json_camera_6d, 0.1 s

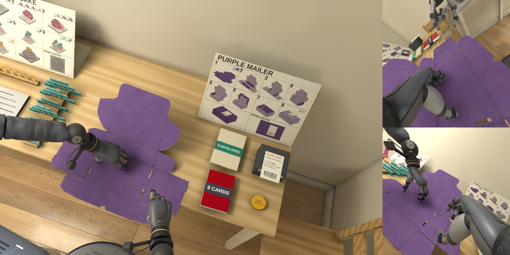R -141 265 1162, -26 -7 96, 10 -99 -4, 35, tips 15 13 122, 16 81 122, 6 43 74, -10 40 65, -21 39 59. L -310 144 1281, -8 44 89, -97 -23 3, 84, tips 15 2 125, 21 -96 126, 4 -96 125, -12 -97 122, -28 -98 106. Base. Camera 1265, 9 -44 -89
{"right": {"position": [-0.141, 0.265, 1.162], "rotation": [-0.960, -0.085, -0.268, 0.100, -0.994, -0.043], "gripper": 0.035, "thumb": [0.015, 0.013, 0.122], "index": [0.016, 0.081, 0.122], "middle": [0.006, 0.043, 0.074], "ring": [-0.010, 0.040, 0.065], "little": [-0.021, 0.039, 0.059]}, "left": {"position": [-0.310, 0.144, 1.281], "rotation": [-0.221, 0.867, -0.446, -0.972, -0.234, 0.027], "gripper": 0.084, "thumb": [0.015, 0.002, 0.125], "index": [0.021, -0.096, 0.126], "middle": [0.004, -0.096, 0.125], "ring": [-0.012, -0.097, 0.122], "little": [-0.028, -0.098, 0.106]}, "base": [0.000, 0.000, 0.000]}

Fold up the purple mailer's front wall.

{"right": {"position": [-0.193, 0.289, 1.174], "rotation": [-0.989, -0.102, -0.110, 0.117, -0.984, -0.138], "gripper": 0.038, "thumb": [0.015, 0.010, 0.115], "index": [0.015, 0.082, 0.113], "middle": [0.006, 0.043, 0.074], "ring": [-0.010, 0.040, 0.065], "little": [-0.021, 0.039, 0.059]}, "left": {"position": [-0.312, 0.151, 1.294], "rotation": [-0.226, 0.866, -0.446, -0.970, -0.240, 0.026], "gripper": 0.085, "thumb": [0.015, 0.003, 0.124], "index": [0.021, -0.097, 0.126], "middle": [0.004, -0.097, 0.125], "ring": [-0.012, -0.098, 0.122], "little": [-0.028, -0.098, 0.106]}, "base": [0.000, 0.000, 0.000]}
